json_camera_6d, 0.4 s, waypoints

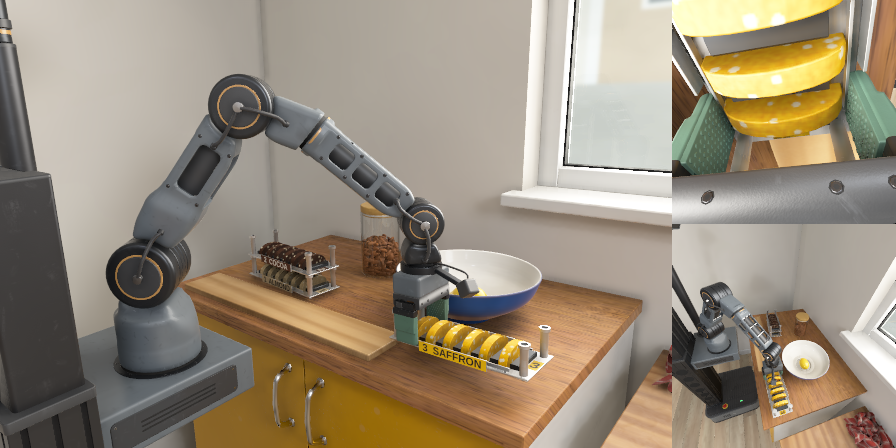R 150 178 924, 6 98 21, -67 20 -72, 83. Base. Camera 1362, -3 -97 -24
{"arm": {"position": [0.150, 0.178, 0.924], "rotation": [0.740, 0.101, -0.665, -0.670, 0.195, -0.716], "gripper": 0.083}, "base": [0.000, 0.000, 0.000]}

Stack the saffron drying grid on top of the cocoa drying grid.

{"arm": {"position": [0.123, 0.093, 0.941], "rotation": [0.730, 0.095, -0.676, -0.680, 0.198, -0.706], "gripper": 0.073}, "base": [0.000, 0.000, 0.000]}
